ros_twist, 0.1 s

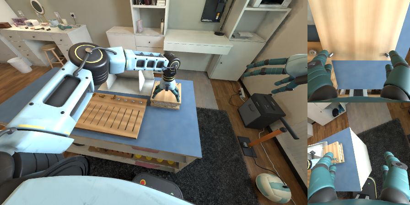R 554 -284 1092, 51 27 -82, -7 -93 -35, 112, tips 19 -66 131, 19 66 131, -19 66 131, -19 -66 131. L 558 75 879, 0 0 -100, 12 -99 0, 112, tips 19 75 126, 19 -75 126, -19 -75 126, -19 75 126. Base. Head 17 50. Camera 128 21 1331, 62 19 -76, 29 -96 0

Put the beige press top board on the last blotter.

right_twist: {linear: {x: 0.000, y: 0.000, z: 0.000}, angular: {x: 0.00, y: 0.00, z: 0.00}}
right_gripper: {position: 0.112}
right_thumb: {thumb_x: 0.000, thumb_y: 0.000, thumb_z: 0.000}
right_index: {index_x: 0.000, index_y: 0.000, index_z: 0.000}
right_middle: {middle_x: 0.000, middle_y: 0.000, middle_z: 0.000}
right_ring: {ring_x: 0.000, ring_y: 0.000, ring_z: 0.000}
left_twist: {linear: {x: -0.002, y: -0.002, z: -0.051}, angular: {x: 0.00, y: 0.00, z: 0.00}}
left_gripper: {position: 0.112}
left_thumb: {thumb_x: 0.000, thumb_y: 0.000, thumb_z: 0.000}
left_index: {index_x: 0.000, index_y: 0.000, index_z: 0.000}
left_middle: {middle_x: 0.000, middle_y: 0.000, middle_z: 0.000}
left_ring: {ring_x: 0.000, ring_y: 0.000, ring_z: 0.000}
cmd_vel: {linear: {x: 0.000, y: 0.000}, angular: {z: 0.00}}
head: {pan: 0.00, tilt: 0.00}
